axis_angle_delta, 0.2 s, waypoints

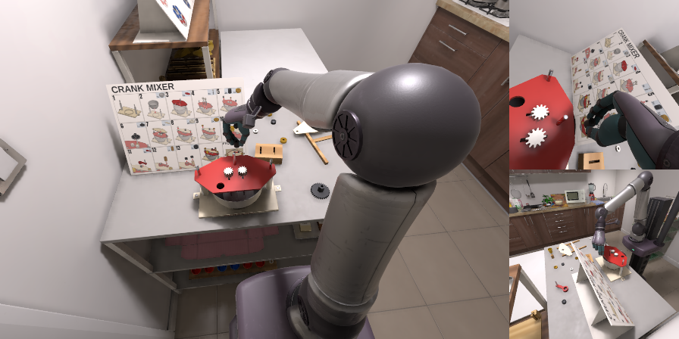R 510 142 154, -1 1 -100, 55 84 1, 9, tips 15 35 125, 24 61 125, 7 58 125, -10 43 56, -22 42 51. Base. Camera 17 145 633, 62 -7 -78, -11 -99 0

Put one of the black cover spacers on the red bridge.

position: -3.8 5.9 2.7; rotation: 0.30 0.53 0.80 1.9; gripper: 0.0; thumb: 0.1 0.9 -0.2; index: -0.2 -0.6 -0.2; middle: 0.0 -0.2 -0.1; ring: 0.0 0.0 0.0; little: 0.0 0.0 0.0
base: 0.0 0.0 0.0
